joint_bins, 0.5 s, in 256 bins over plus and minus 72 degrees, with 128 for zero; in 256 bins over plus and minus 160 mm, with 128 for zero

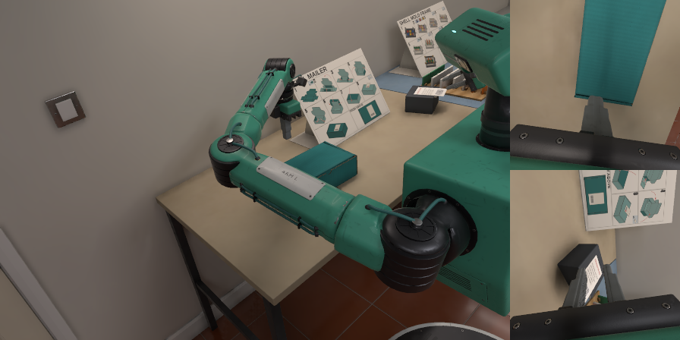R joints 117 112 -107 104 98 -40 -111, 496 -679 939, 87 7 -49, 48 8 87, 25. L joints 100 12 -83 74 96 -100 -33, 650 0 983, 3 0 -100, -99 10 -2, 0. Torso joints 490. Base. Camera -179 680 1543, 71 -46 -53, -62 -77 -17

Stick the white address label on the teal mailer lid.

149 133 115 103 161 126 78 70 128 128 128 128 128 128 128 0 129 128 128 128
